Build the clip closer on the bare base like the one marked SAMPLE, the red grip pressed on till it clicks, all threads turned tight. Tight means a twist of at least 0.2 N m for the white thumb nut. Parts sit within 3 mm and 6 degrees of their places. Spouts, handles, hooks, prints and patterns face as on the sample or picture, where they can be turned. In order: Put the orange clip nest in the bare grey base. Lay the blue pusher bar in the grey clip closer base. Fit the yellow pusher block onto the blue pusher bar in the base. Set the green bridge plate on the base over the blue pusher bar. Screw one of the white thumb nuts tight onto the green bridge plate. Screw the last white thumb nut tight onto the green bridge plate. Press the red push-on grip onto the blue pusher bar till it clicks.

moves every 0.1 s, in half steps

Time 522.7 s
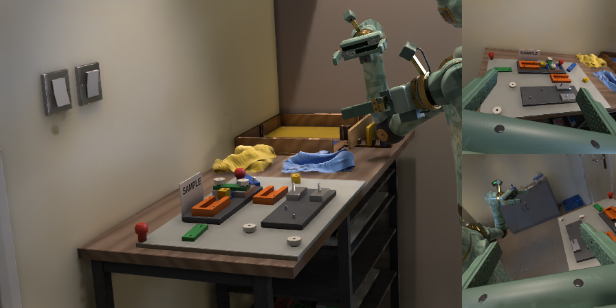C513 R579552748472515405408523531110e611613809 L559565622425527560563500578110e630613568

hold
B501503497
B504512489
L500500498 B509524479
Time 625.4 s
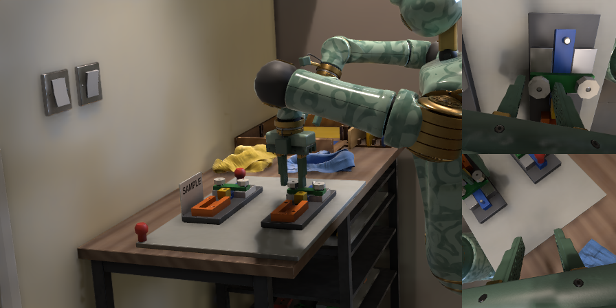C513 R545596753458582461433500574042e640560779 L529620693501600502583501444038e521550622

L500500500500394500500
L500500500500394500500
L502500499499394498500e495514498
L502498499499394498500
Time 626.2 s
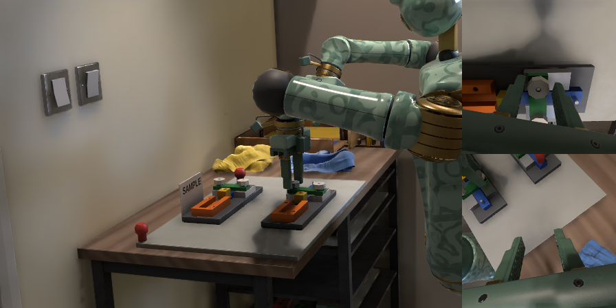C513 R545596753458582461433500574042e640560779 L529620693500600502549498587038e520554621

L500498500497394499500
L500498500499394498500
L502498499499394498500
L502500499499402498500
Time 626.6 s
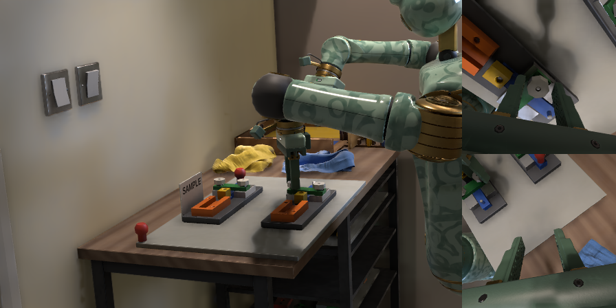C513 R545596753458582461433500574042e640560779 L529620693500600502484498599038e519556621

L502500499500438500500
L501498497500476500500
L499498498
hold
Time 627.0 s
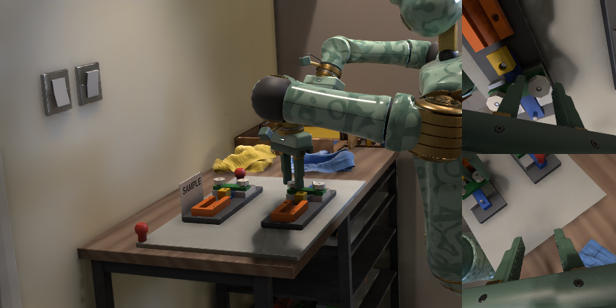C513 R545596753458582461433500574042e640560779 L529620693500600502448498586038e519556621

L500500500500502500480
L502500499500508500500
L501498502501520502500
L501498502501552502500
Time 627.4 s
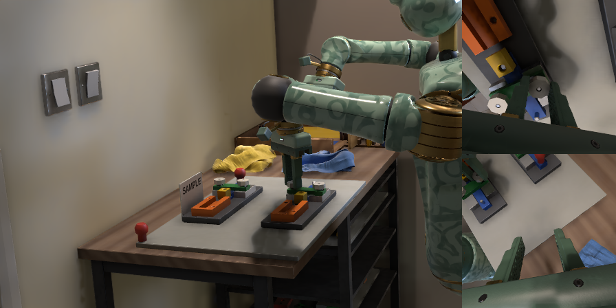C513 R545596753458582461433500574042e640560779 L529620693500600502454499589026e519556621

L501498502503586501500
L501498502503604501500
L500498500503606503500
L500498500503606503500
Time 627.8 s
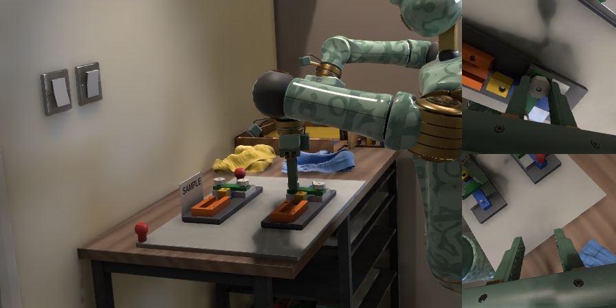C513 R545596753458582461433500574042e640560779 L529620693501600501511499599026e520554621

L500498500503606503500
L502498499503606501500
L502498499503606501500
L502498499504606501500
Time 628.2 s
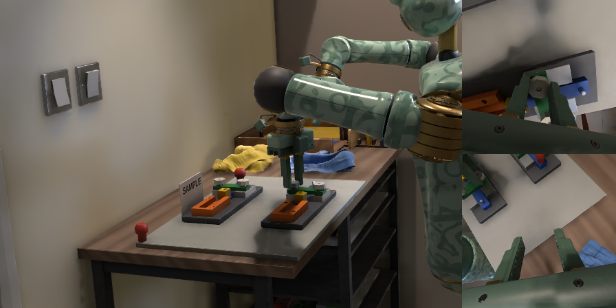C513 R545596753458582461433500574042e640560779 L529620693500600501583499556026e521552622

L500498500504606501500
L500498500503606501500
L500498500503606503500
L500498500503606503500
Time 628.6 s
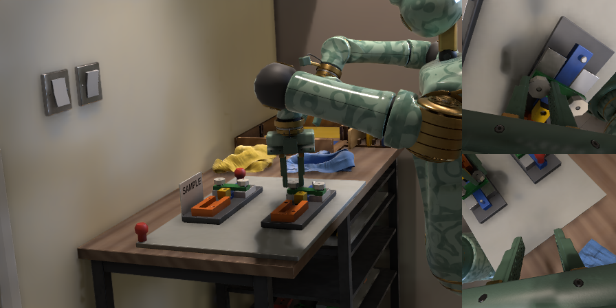C513 R545596753458582461433500574042e640560779 L529620693501600501598500482026e521551622

L500498500503606503500
L500498500503608503500
L500498500503608503500
L500498500503606503500
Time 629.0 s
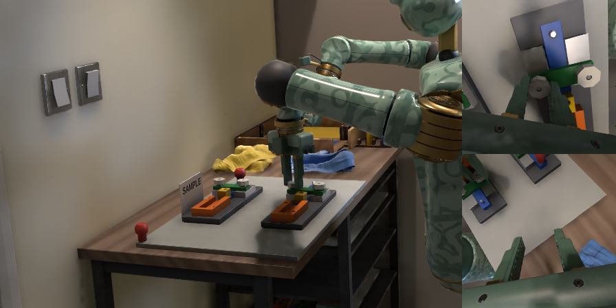C513 R545596753458582461433500574042e640560779 L529620693501600501557500418026e522549622

L500498500503606503500
L500498500505606502500
L500498500505606502500
L500498500504606501500
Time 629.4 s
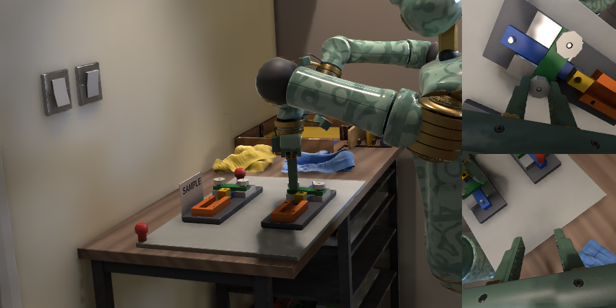C513 R545596753458582461433500574042e640560779 L529620693500600501484501401026e522548622

L500498500504606501500
L500498500504606501500
L500498500504600501500
L500498500504564501500
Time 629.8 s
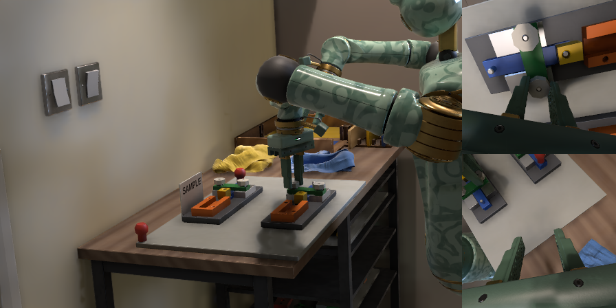C513 R545596753458582461433500574042e640560779 L529620693500600501420501440026e522547623

hold
L500498500502504499500
hold
L500498500502500499490
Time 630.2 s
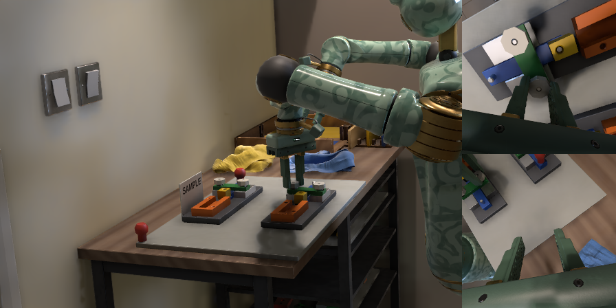C513 R545596753458582461433500574042e640560779 L529620693500600501414501449026e522547622

L500498500502498499512
L500498500502492499500
L502498499502480499500
L502500499500448500500
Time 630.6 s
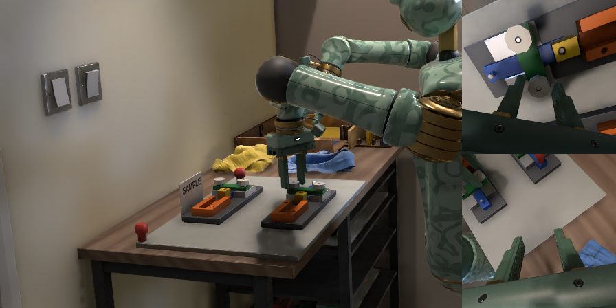C513 R545596753458582461433500574042e640560779 L529620693500600502418501443038e522547622

L500500500499416498500
L500500500499398498500
L502498499499394498500
L502498499499394498500
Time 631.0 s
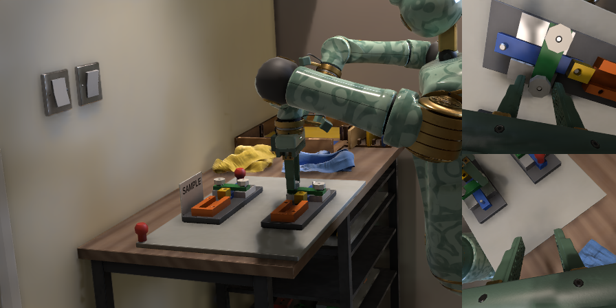C513 R545596753458582461433500574042e640560779 L529620693500600502481502402038e522548622

L502498499499394498500
L502500499499394498500
L499500498499394498500
L499500498499394498500
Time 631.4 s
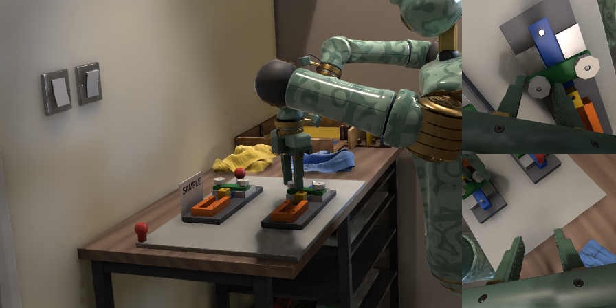C513 R545596753458582461433500574042e640560779 L528620693500600502555502417038e521549622

L500498500499394498500
L502498499499394498500
L502498499497394499500
L502500499497394499500
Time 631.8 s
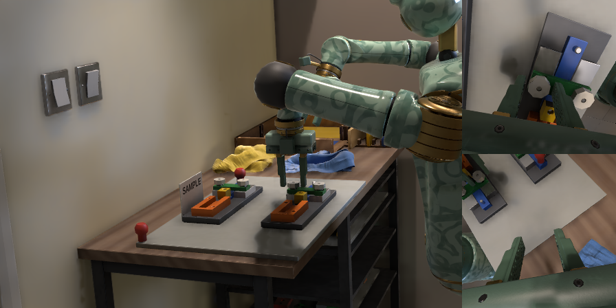C513 R545596753458582461433500574042e640560779 L529620693500600502595500470038e521550622

L500500500499394498500
L500498500499396498500
L502498499499394498500
L502498499500394500500
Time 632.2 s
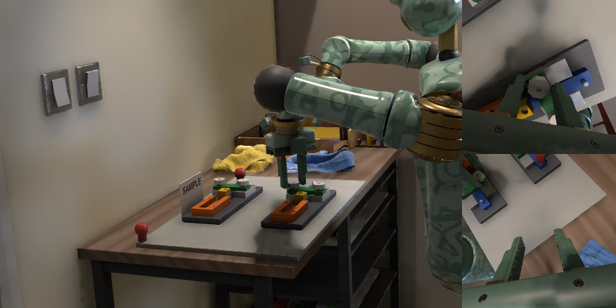C513 R545596753458582461433500574042e640560779 L529620693501600502589498545038e521552621

L502500499500394500500
L502500499499394498500
L500500500499402498500
L500498500499438498500
